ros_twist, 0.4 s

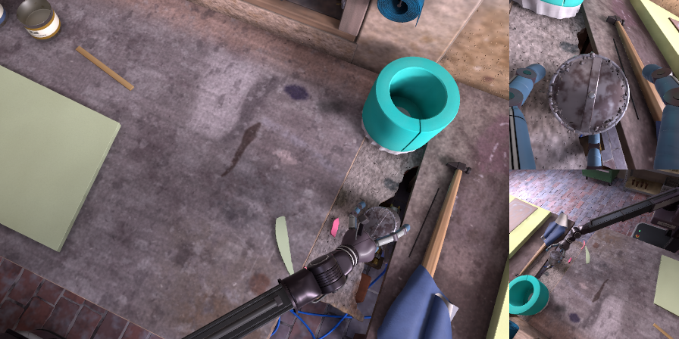R 732 961 59, 40 77 -50, 88 -48 -4, 130, tips 0 -74 147, 63 37 147, -63 36 147. Camera 526 609 1206, -13 30 -94, 91 42 0

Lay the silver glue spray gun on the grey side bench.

twist: {linear: {x: 0.007, y: 0.026, z: -0.020}, angular: {x: -0.10, y: 0.05, z: 0.00}}
gripper: {position: 0.120}
thumb: {thumb_x: 0.000, thumb_y: 0.010, thumb_z: 0.000}
index: {index_x: -0.010, index_y: -0.006, index_z: 0.000}
middle: {middle_x: 0.011, middle_y: -0.008, middle_z: 0.000}
